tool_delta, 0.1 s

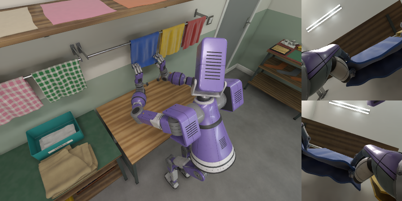R 38 673 1054, -74 -56 38, 35 -80 -49, 0, tips 16 47 118, 20 60 123, 4 60 122, -12 64 122. L -103 673 945, -42 -60 68, -31 80 51, 0, tips 17 -46 118, 21 -60 123, 4 -60 122, -13 -64 122. Base. Camera 1052, 2 75 66, 100 -2 0

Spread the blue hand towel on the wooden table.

R500498500500500500500t503517492i500483494m500494499r500496500 L500502500t502481491i499515495m501506499r500505500 B500500500
